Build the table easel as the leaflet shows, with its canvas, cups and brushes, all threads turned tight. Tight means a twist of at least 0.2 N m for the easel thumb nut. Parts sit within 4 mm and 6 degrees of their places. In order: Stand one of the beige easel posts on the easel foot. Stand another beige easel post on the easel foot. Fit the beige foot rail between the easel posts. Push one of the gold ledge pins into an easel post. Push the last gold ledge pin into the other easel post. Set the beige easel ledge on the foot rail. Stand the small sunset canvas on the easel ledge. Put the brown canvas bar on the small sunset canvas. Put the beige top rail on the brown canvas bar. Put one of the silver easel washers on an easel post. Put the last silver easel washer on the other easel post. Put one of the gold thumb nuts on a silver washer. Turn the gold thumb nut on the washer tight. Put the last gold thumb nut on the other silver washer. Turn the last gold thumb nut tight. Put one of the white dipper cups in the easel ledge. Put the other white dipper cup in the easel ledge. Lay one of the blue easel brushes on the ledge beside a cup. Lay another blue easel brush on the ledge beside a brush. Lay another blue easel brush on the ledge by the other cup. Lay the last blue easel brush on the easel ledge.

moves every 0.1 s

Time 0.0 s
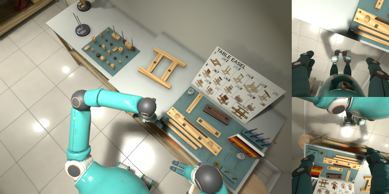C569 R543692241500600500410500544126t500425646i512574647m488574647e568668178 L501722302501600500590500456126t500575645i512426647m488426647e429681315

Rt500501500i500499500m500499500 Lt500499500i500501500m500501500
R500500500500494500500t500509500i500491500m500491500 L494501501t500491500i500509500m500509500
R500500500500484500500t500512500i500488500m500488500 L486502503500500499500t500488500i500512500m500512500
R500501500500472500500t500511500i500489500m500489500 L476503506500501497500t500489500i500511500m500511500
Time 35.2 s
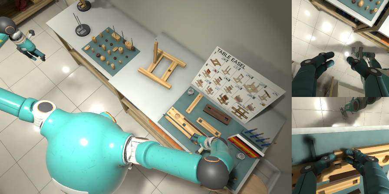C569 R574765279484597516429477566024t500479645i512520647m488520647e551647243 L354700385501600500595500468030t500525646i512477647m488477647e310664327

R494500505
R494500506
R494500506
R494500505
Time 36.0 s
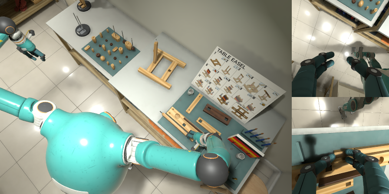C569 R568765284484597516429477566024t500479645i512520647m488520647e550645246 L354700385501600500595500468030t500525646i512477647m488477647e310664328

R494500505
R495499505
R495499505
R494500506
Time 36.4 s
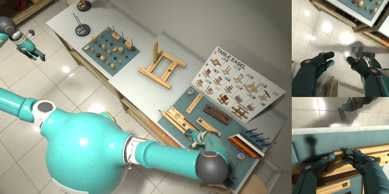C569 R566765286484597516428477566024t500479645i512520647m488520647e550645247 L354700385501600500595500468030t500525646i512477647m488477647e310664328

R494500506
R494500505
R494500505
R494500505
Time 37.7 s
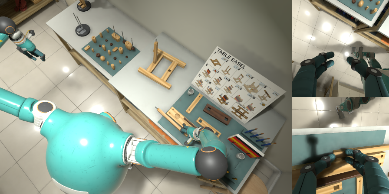C569 R561764291484597516429477566024t500479645i512520647m488520647e550644250 L354700385501600500595500468030t500525646i512477647m488477647e310664327

R500484501500498500500e490492491
R498484503501490499500
R495489507503480498500
R490491514505468497500
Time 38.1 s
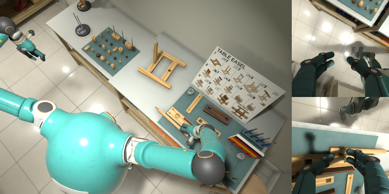C569 R559758293483597515416477549029t500476645i512523647m488522647e546641247 L354700384501600500595500468030t500525646i512477647m488477647e310664327

R486491520507459497500
R484492523508455497500
R483493522508454497500
R483494521508453496500
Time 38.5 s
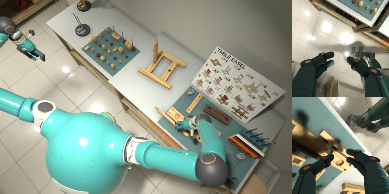C569 R553755302478597512403479492029t500476645i512523647m488523647e550645245 L354700385501600500595500468030t500525646i512477647m488477647e310664328

R484494519509453496500
R485495518509453496500
R485496517509453496500e516520499
R486497515509454496500e516521500
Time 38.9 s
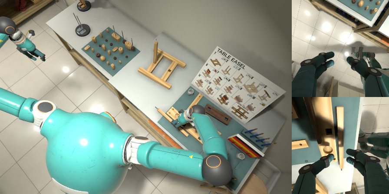C569 R545753310477597507438491422030t500476645i512523647m488523647e556653245 L354700385501600500595500468030t500525646i512477647m488477647e310664328

R486497514509454496500
R486497514509453496500
R486498513509453496500
R487499512509454495500
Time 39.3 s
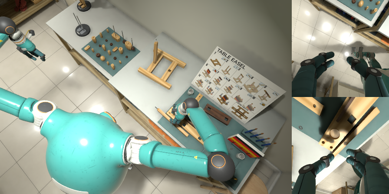C569 R539752316479598503503504400030t500476645i512523647m488523647e562662248 L354700385501600500595500468030t500525646i512477647m488477647e310664328

R487500511509454495500
R487500511508453495500
R487500510507453495500
R488501509507453495500
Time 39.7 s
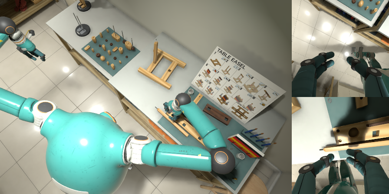C569 R533752320485599501567511427030t500476645i512523647m488523647e568673253 L354700385501600500595500468030t500525646i512477647m488477647e310664328

R488502509506453494500
R488503508505453494500
R488503507505453495500
R489503506504453495500e505522519
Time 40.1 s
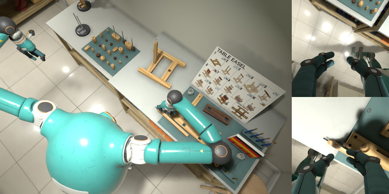C569 R529754323492600500599508489030t500476645i512523647m488523647e573686260 L354700385501600500595500468030t500525646i512477647m488477647e310664328

R490504506503453494500
R491505505503454494500
R492505504502456495500
R494504503501462497500
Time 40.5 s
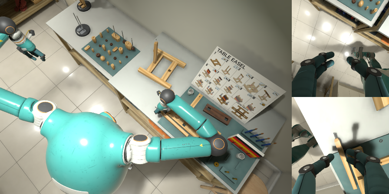C569 R525755326500600500584500553030t500476645i512523647m488523647e574695269 L354700385501600500595500468030t500525646i512477647m488477647e310664328

R497505502500471498500
R499509501499483499500
R499512500500493499500
R499509500500498500500
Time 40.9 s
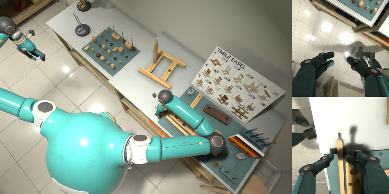C569 R524759326501600500571499571030t500476645i512523647m488523647e574699271 L354700385501600500595500468030t500525646i512477647m488477647e310664328

R500503500
hold
hold
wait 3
R499508500
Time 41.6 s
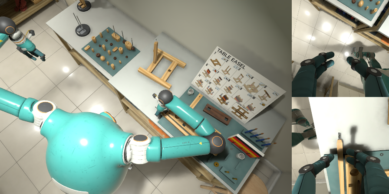C569 R525760326501600500571500571030t500476645i512523647m488523647e574699271 L354700385501600500595500468030t500525646i512477647m488477647e310664328

R499516500
R499518500
R500515500
R500513500
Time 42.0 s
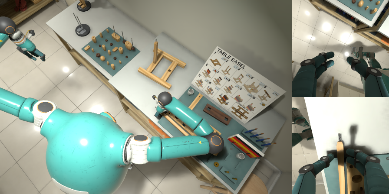C569 R524767326501600500571500571030t500476645i512523647m488523647e573704271 L354700385501600500595500468030t500525646i512477647m488477647e310664328

R500512500
R500507500
hold
R500500500
hold
Rt500504500i500496500m500495500
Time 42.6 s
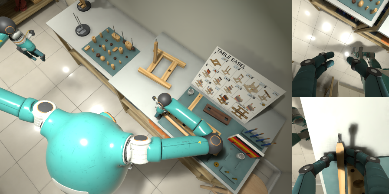C569 R524770326501600500571500571030t500476645i512523647m488523647e573705271 L354700385501600500595500468030t500525646i512477647m488477647e310664327

Rt500505500i500495500
Ri500495500m500495500
Rt500505500i500495500m500494500
Rt500505500i500495500m500494500
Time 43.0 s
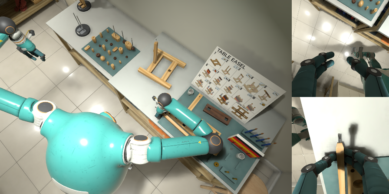C569 R524770326501600500571500571019t500481645i512518647m488517647e573705271 L354700385501600500595500468030t500525646i512477647m488477647e310664327

Ri500495500m500494500
Rt500499500i500495500m500499500
Rt500505498i500496499m500495498
Rt500515494i500490496m500488495
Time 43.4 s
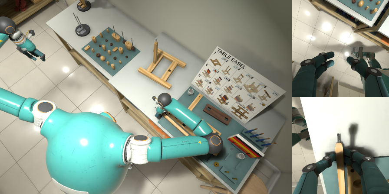C569 R524770326501600500571500571015t500482646i512514647m488514647e573705271 L354700385501600500595500468030t500525646i512477647m488477647e310664328

Rt500525488i500484492m500481492
Rt500526487i500482491m500480491
Rt500526487i500481491m500479491
Rt500525487
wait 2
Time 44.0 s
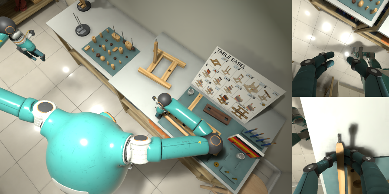C569 R524770326501600500571500571012t500485645i512514646m488514647e573705271 L354700385501600500595500468030t500525646i512477647m488477647e310664328

R500492500500503500500
R501483502500508501500
R502478507499521505500
R504476513497534508500
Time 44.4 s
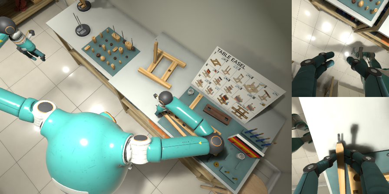C569 R525764327498600499581502559012t500485645i512513646m488514647e574702271 L354700385501600500595500468030t500525646i512477647m488477647e310664328

R506475519495541510500
R507475523492544510500
R506475525490544511500e499498513
R506476525488543511500e499498514
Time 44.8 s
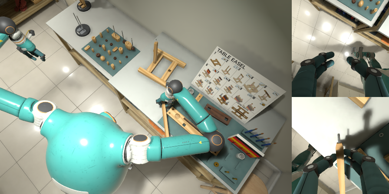C569 R527754335484599496598517507012t500485645i512513646m488514647e573700274 L354700385501600500595500468030t500525646i512477647m488477647e310664328

R507477524487543510500
R507478523486543510500
R506480522485542510500
R506481520483542510500
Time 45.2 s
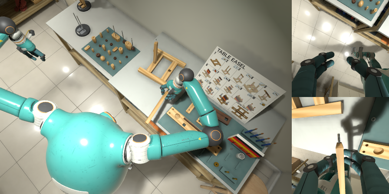C569 R529744345465593495578526443012t500485645i512513646m488514647e573700280 L354700385501600500595500468030t500525646i512477647m488477647e310664328

R505481520482542510500
R505482520481541511500
R505482519481540511500
R505483518480539512500
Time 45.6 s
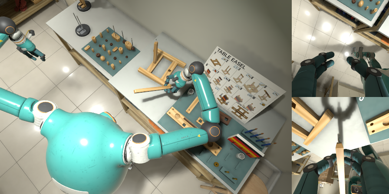C569 R531736354447585498525513404012t500485645i512513646m488514647e572700284 L354700385501600500595500468030t500525646i512477647m488477647e310664328

R505484518478539513500
R505484518477538514500
R505484518477537515500
R505485518476536515500
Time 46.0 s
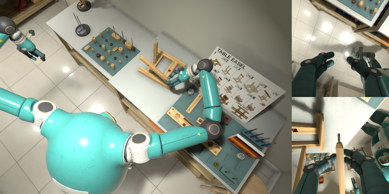C569 R533727363431572508464475410012t500485645i512514646m488514647e571699286 L354700385501600500595500468030t500525646i512477647m488477647e310664328

R506486518475535516500
R505486518475533518500
R505487518474532520500
R506487518473531521500
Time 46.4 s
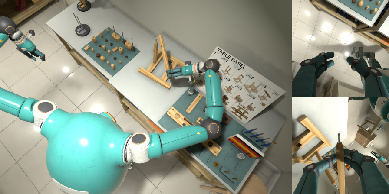C569 R535722370422559520441440446012t500485645i512514646m488513647e571699287 L354700385501600500595500468030t500525646i512477647m488477647e310664328

R506488518473529522500
R505488518473528523500
R505489519472526524500
R506489520471524526500
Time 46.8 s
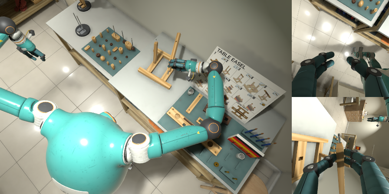C569 R538716380416540537460409508012t500485645i512514646m488513647e571699287 L354700385501600500595500468030t500525646i512477647m488477647e310664328

R506490520471522527500
R506491520470521528500
R505492520470518530500
R505494520470516531500
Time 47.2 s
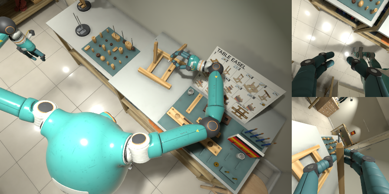C569 R541711389416522549509416554012t500485645i512514646m488513647e571700289 L354700385501600500595500468030t500525646i512477647m488477647e310664328

R505495519469513531500
R505496518468511531500
R504498516469508531500
R504500512471506529500t500524488m500479490
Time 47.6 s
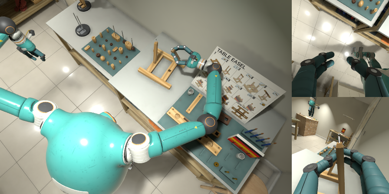C569 R543709397418507557551462578012t500485645i512514646m488513647e569703293 L354700385501600500595500468030t500525646i512477647m488477647e310664328

R502503507476503523500
R501504504483502516500e499496504
R500508502491501509500
R501510500497500503500
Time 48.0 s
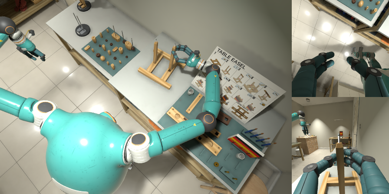C569 R544710399419501559559497581012t500485645i512513646m488513647e568702295 L354700385501600500595500468030t500525646i512477647m488477647e310664327

R500510499499500501500
R500503500
hold
hold
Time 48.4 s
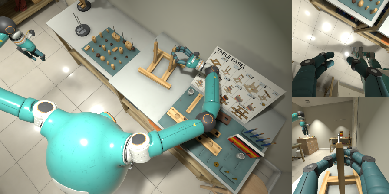C569 R544713399419500559559499581012t500485645i512513646m488513647e568704295 L354700385501600500595500468030t500525646i512477647m488477647e310664328

hold
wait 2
R499502499499501499500
R499505499499503499500
R499506500
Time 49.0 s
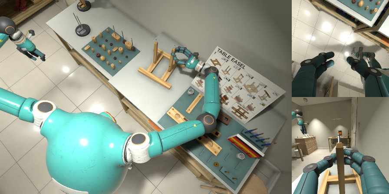C569 R544714399420502560560499580012t500485645i512513646m488513647e569703294 L354700385501600500595500468030t500525646i512477647m488477647e310664328

R500504500
R500503500
R500503500
R500504500
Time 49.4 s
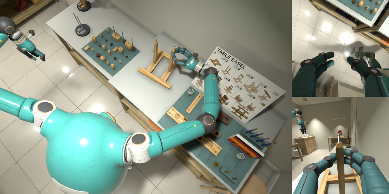C569 R544716399421501561561499579012t500485645i512513646m488513647e569704294 L354700385501600500595500468030t500525646i512477647m488477647e310664328

R500503500
R500502500
hold
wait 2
R500504500
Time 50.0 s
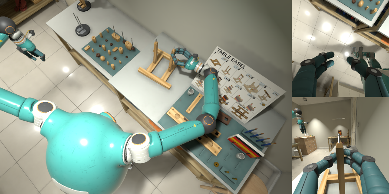C569 R544717399421502561561499579012t500485645i512513646m488513647e569705294 L354700385501600500595500468030t500525646i512477647m488477647e310664328

R500509500
R500511500
R500510500
R500506500
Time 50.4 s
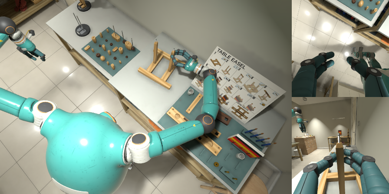C569 R544721399421502561561499579012t500485645i512513646m488513647e568707294 L354700385501600500595500468030t500525646i512477647m488477647e310664328

hold
hold
Rt500513495i500490496m500489495
Rt500499500i500499500m500499500
Rt500498500i500501500m500501500
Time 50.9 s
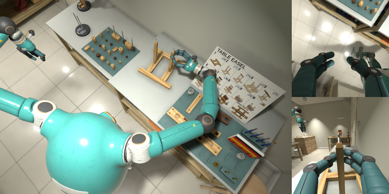C569 R544721399421501561561499579013t500484645i512514647m488514647e568707294 L354700385501600500595500468030t500525646i512477647m488477647e310664328

Rt500498500i500503500m500503500
Rt500497500i500504500m500504500
Rt500495500i500507500m500508500
Rt500495500m500506500
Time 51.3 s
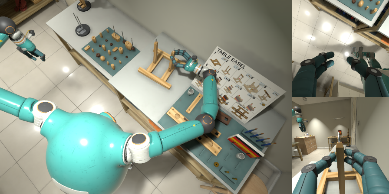C569 R544722399421502561561499579019t500481645i512517647m488517647e568707294 L354700385501600500595500468030t500525646i512477647m488477647e310664328

Rt500498500i500504500
Rt500499500
hold
hold
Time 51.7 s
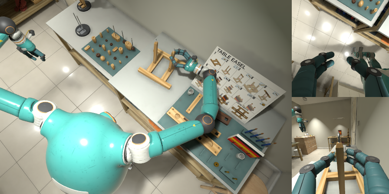C569 R544722399421502561561499579028t500477645i512522647m488522647e568707294 L354700385501600500595500468030t500525646i512477647m488477647e310664328

hold
R509500494t500495500i500505500m500505500
R518500488501500499500t500492500i500508500m500508500
R525500483510500490500
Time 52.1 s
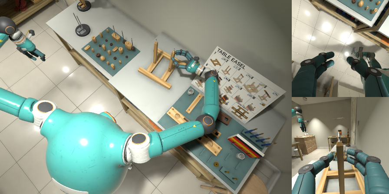C569 R548721396421502561561498579035t500473645i512525647m488526647e569707293 L354700385501600500595500468030t500525646i512477647m488477647e310664328

R527501480521498480500
R525503480528496472500
R519505481532493468500
R514507481533490466500
